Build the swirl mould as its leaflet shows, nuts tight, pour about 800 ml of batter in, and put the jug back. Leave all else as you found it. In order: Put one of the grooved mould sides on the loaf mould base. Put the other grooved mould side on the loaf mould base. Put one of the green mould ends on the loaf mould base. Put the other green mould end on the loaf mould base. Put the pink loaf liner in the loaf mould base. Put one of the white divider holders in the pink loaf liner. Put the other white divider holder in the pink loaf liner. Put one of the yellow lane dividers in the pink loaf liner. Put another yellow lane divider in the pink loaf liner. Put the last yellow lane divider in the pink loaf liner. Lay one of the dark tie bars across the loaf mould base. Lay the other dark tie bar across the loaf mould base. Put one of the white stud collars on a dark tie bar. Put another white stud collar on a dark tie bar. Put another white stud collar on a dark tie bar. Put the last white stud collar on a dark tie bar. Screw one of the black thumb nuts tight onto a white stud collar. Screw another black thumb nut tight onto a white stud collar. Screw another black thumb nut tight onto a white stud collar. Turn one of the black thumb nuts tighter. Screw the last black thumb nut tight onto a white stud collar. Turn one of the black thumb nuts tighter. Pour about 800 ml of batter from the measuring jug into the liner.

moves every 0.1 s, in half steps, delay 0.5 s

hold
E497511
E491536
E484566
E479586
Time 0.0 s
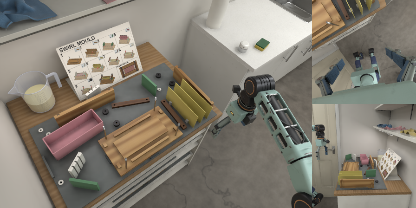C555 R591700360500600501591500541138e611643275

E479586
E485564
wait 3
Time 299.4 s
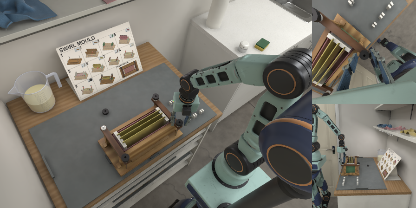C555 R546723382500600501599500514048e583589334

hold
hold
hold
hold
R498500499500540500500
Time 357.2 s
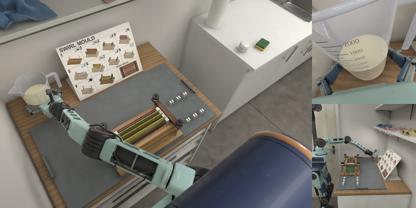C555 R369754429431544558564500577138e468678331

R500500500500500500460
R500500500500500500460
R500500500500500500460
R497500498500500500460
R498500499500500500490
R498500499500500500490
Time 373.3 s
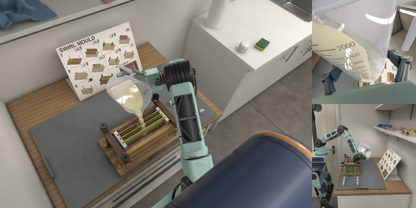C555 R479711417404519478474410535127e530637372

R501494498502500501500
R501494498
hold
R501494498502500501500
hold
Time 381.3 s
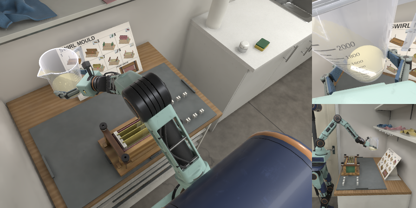C555 R417699412418544538542500591127e504608328

R426558519504512501500
R445576534
R460584540
R469588545e461594536
R469586545e469596539
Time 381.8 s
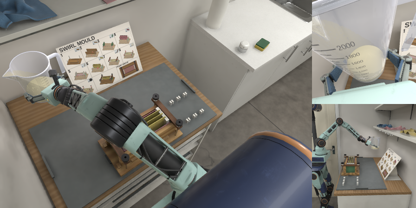C555 R390702408429544555561501579127e487617316

R469588545e476600542
R472586544
R474582538
R478570533
R484558525
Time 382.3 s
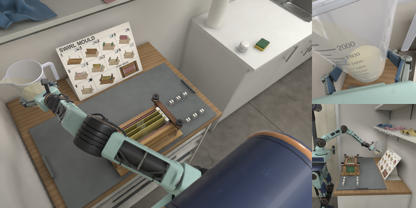C555 R377724417431544558565500576126e472641319

R490546517
R494534511
R500522507
R502514504
R502510501
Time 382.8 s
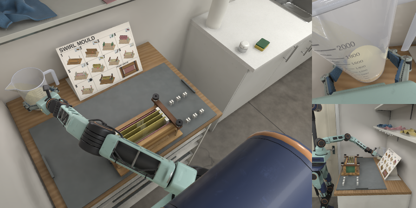C555 R369748428431544558565500576126e468671331

R502506501500500500500
hold
hold
R500506500498500499511
hold
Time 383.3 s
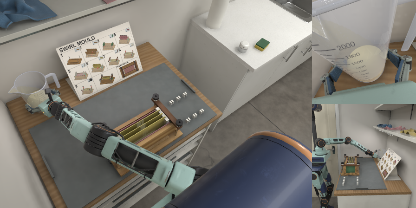C555 R368754429431543558564500576126e469679333

hold
hold
R505496496
R513492490
R519486484
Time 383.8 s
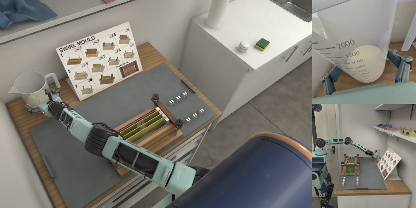C555 R368755429431544558564500576130e469680334

R522486484
R523486482
R527484477
R530472473
R535456466e495436454
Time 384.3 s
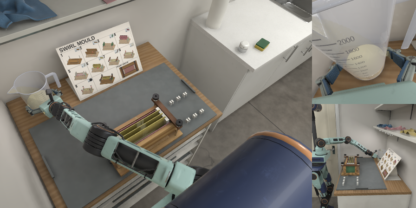C555 R370754428431544558564500577138e468677333

R535440463500502500500e499426454
R531430465e508420459
R528424466
R525424466500500500500
R525422466
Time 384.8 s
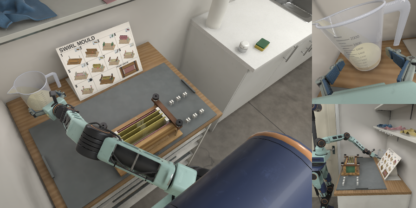C555 R377748421431544558564500577138e466665326

R527424467
R521434471
R516454479
R508474489
R502490497
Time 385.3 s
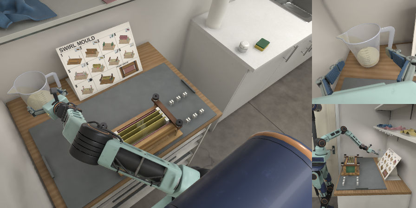C555 R385729411431543558565500576138e469644314

hold
hold
hold
R492512507
R484528518
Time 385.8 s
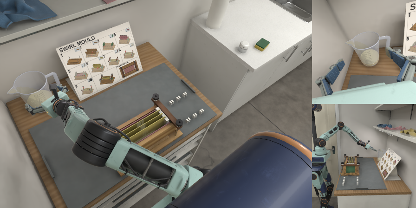C555 R390716406431543558565500576138e475630308

R475548531500502500500
R469560539
R465568541500502500500e469580529
R466566539
R469560532499502502500
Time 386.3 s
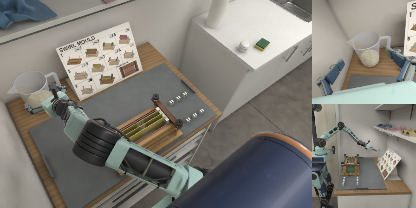C555 R389718407431543558565500576138e475630309

R476556529
R480550520
R485546514
R487542510
R488538513
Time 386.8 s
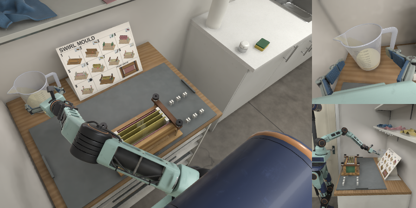C555 R379736418433544559566500575138e467652319

R484530515
R482520514
R481516516
R481514516
R482512514
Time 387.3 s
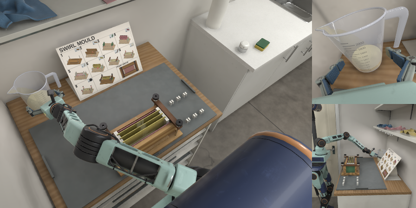C555 R375747422433544560567501575138e466664323

R484510515
R482510514
R484510511
R492508507
hold
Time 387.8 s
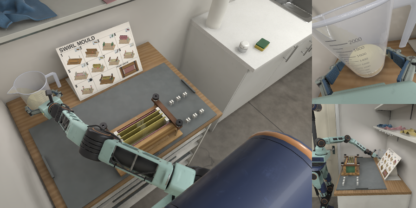C555 R370752426433544560567501575138e466674328

R500500500
hold
R500500500500500500460
R500500500500500500460
R500500500500500500460
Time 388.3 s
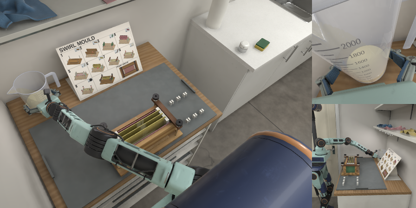C555 R367754429433543560567501575138e468682333

R498500499500500500490
R498500499500500500490
R500502500500500500490
R501500498500500500490
R502490497500500500490
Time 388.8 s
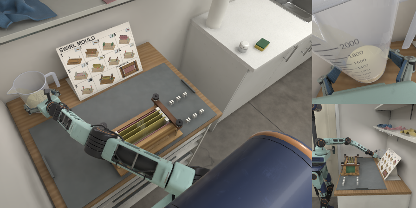C555 R367754430433543560567501575133e468681333

R504476495
R507454490
R509434484
R518426476
R521420471
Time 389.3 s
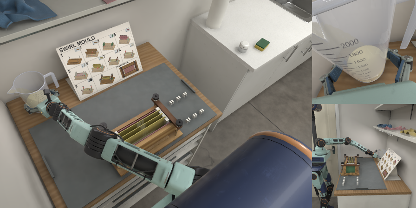C555 R367754429433543560567501574128e468680332

R525414466
R526414465
R526414465e515416456
R528416466e517424458
R528416466e526422462
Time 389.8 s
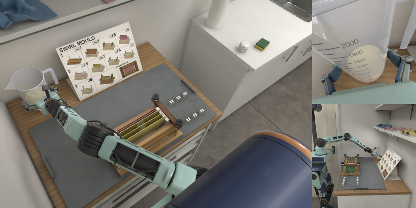C555 R371739424432543560566501575127e467661326

R528414466
R535418469500498500500
R545424473500496500500
R562436484500490500500
R575452493500486500500
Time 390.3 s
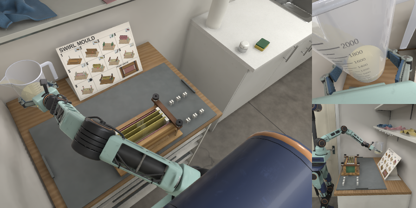C555 R378717414432543560566501575127e472638315

R584470508502482501500
R586484514500478500500e569454551
R588494518500478500500e563466552
R590496520500478500500e560474550
R591496518500478500500e554482545
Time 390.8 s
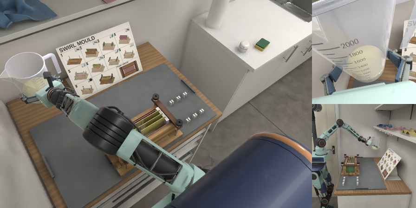C555 R392700408429544555561500579127e487617314

R593496519500478500500
R590496520500478500500
R590498520500478500500
R592498521500478500500
R592498521500478500500
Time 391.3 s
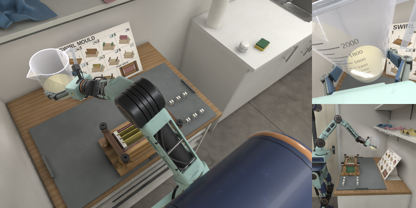C555 R416699411419543539544500590128e503609327

R592498521500478500500
R593502519500478500500
R592510521500478500500e519524549
R590518520500478500500
R583532519500480500500
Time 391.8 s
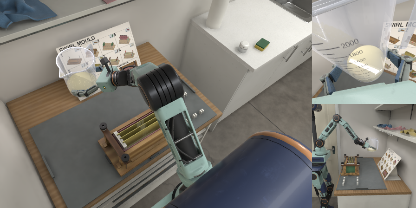C555 R438699415413543524526500596128e512608335

R580544517502482501500
R574554515502482501500
R568560513500484500500
R563564512500486500500
R559564511501486498500
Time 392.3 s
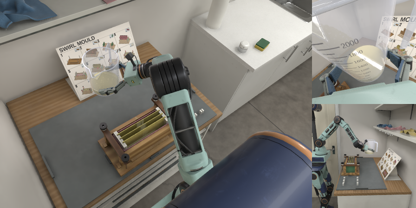C555 R463703420410544504504500600128e520615351

R552554511506486499500
R542540511512486501500
R526520509516486505500
R511504506521488506500
R501492506522490504500
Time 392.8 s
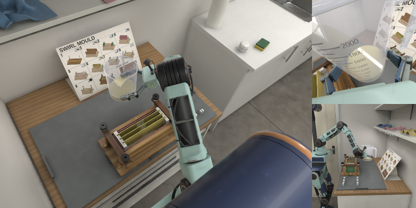C555 R480718423410543491490500599127e525627364

R496486505522490504500
R495484504521490506500
R493486502522490507500
R494484501521490508500
R494484498521490508500
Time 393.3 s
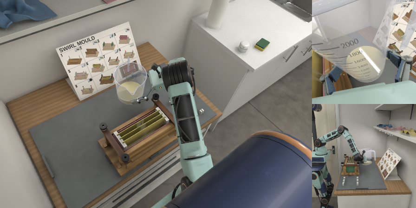C555 R487725426411542486477484596127e529638372

R492484497521490508500
R491484496521490508500
R491484496521488508500
R492486494520488510500
R492490494520490510500
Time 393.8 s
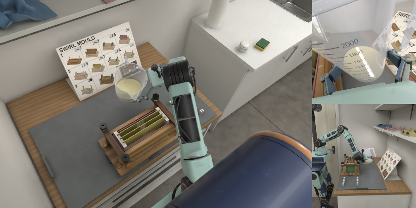C555 R486721426410540486470465589127e530637372

R493494492520490510500
R491496488520490510500
R491498488519490512500
R491496488519490512500
R493496490517490510500
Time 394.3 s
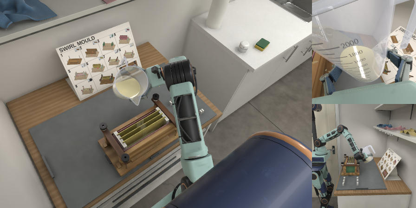C555 R483718425408536484466445576127e530636371

R493498492512492507500e493508502
R496498495509496504500
R498498496505498504500
hold
hold
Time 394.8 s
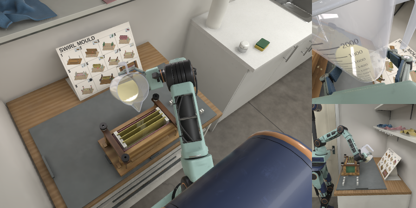C555 R481717423406530482466428560128e531637372

hold
R500492493508494506500
R502486487516490512500
R501482486518490513500
R496480485514490511500
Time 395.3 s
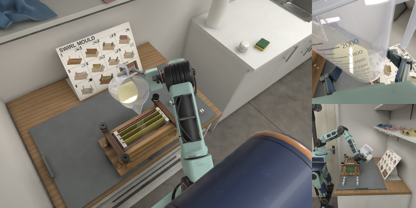C555 R480717422406527481467423555128e530638372

R497482490513492510500
R499484494511496508500
R502484497510500507500
R502484497508500506500
R502484497506500505500
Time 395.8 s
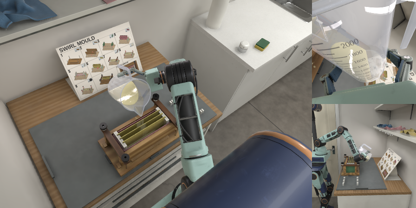C555 R480715419405522478470415544128e531638373

R502488497505500504500
R502490497505500504500
R501492498
R501494498500500503500
R501494498502500501500
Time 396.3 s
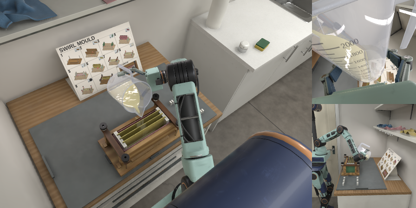C555 R480711418404518478475409534128e532637372

R501496498502500501500
R501494498
hold
R501496498502500501500
R501496498
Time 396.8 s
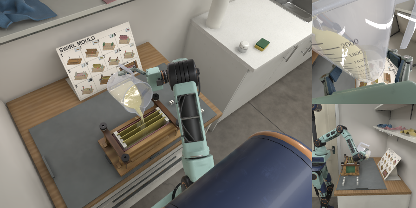C555 R480709417404516479478408531128e533636372

hold
R501494498502500501500
hold
hold
R501496498
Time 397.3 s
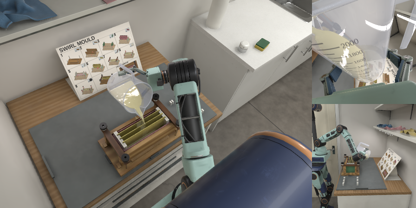C555 R480709417404516479479407529128e533635372

R501496498500500500500
R501496498502500501500
R500496500
R500496500
R501496498
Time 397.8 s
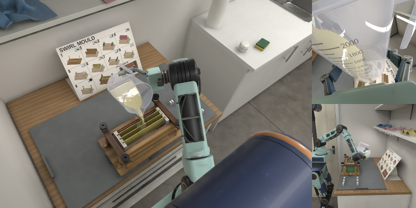C555 R480708417403515479479406528128e534635371

R503496500502500501500
R503496500
hold
hold
hold
